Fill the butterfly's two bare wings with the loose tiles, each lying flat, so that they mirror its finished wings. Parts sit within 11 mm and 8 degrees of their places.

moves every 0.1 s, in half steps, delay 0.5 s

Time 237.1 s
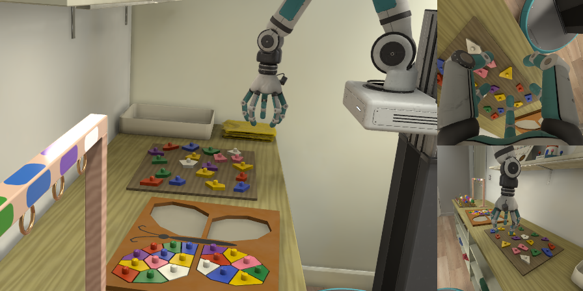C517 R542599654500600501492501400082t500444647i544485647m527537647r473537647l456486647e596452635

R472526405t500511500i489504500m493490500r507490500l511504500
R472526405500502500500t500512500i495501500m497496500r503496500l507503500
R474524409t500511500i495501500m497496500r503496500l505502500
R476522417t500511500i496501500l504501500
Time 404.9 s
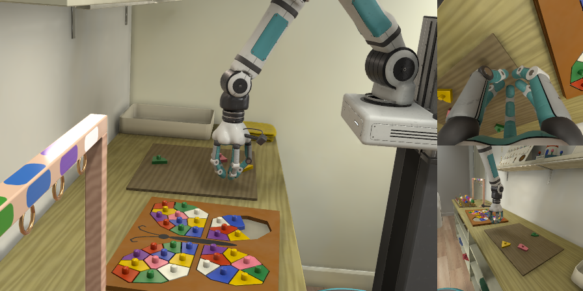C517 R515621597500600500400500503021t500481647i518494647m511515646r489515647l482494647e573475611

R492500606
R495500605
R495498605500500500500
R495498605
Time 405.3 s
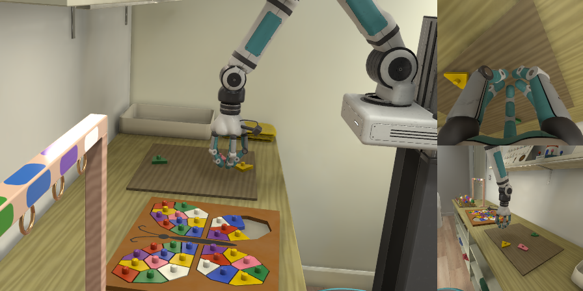C517 R514621620500600500400500503021t500481647i518494647m511515646r489515647l482494647e572475622

R496500604
R494504598
R496510583
R497518554
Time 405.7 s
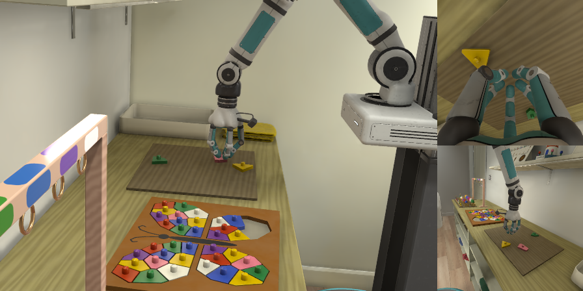C517 R512621643500600500400500503021t500481647i518494647m511515646r489515647l482494647e571476634

R498518527
R501510510
hold
hold
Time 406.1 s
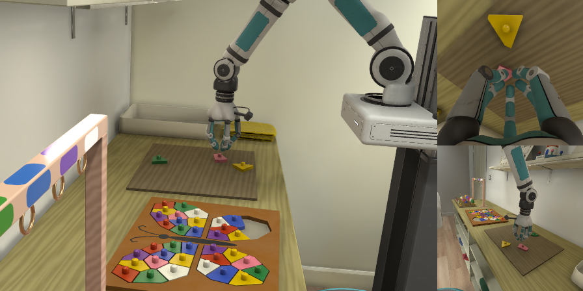C517 R511622664500600499400500503021t500481647i518494647m511515646r489515647l482494647e570479644

hold
hold
hold
R501498498
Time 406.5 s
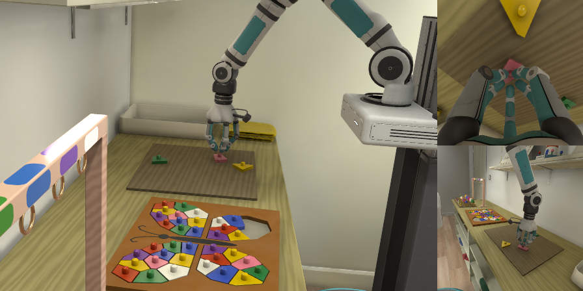C517 R511625667500600500400500503021t500481647i518494647m511515646r489515647l482494647e569482646

hold
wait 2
R501516498t500503500i497501500m499499501r502497500l503501500
R501532498t500505500i495502500m498497501r503496500l505502500
R503528499t500505500i495502500r503495500
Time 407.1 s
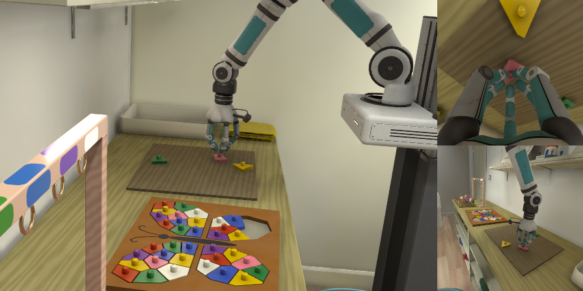C517 R511625667500600500400500503021t500481647i518494647m511515646r489515647l482494647e569481646

R502514501t500505500i494502500m497495500r503495500l505502500
Rt500505500i494502500m496495500r503495500l505502500
Rt500500499i499500500m496495500r501499500l503501500
Rt500504498i494502497m497496497r504495497l505502497
Rt500509495i488504492m493491492r508489492l512504492
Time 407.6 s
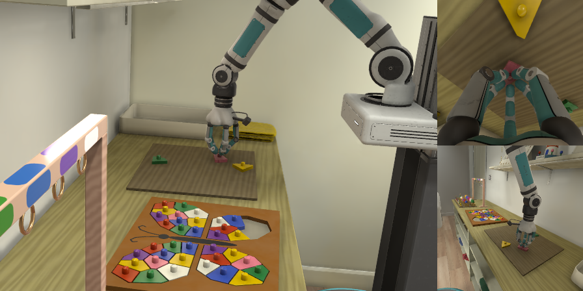C517 R510630667500600500400500503016t500485647i515495647m510513647r491513647l485495647e566484647

Rt500514493i481506488m490486488r511485488l518506488
R503498499t500514492i481506487m489485488r512484487l518506488
R503480499500498500500
R503458495500494500500
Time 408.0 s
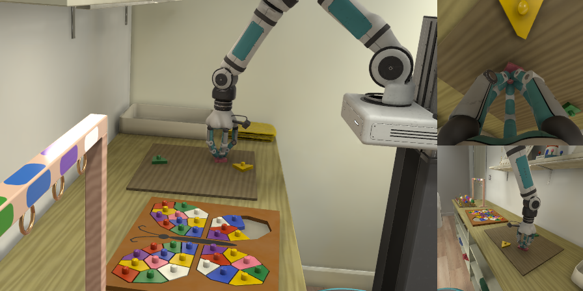C517 R510630667500600500400500503011t500486647i513496648m508510648r492511648l487496648e566484647

R507442465500492500500
R510442430500492500500
R514460407500492500500
R517482394498492499500
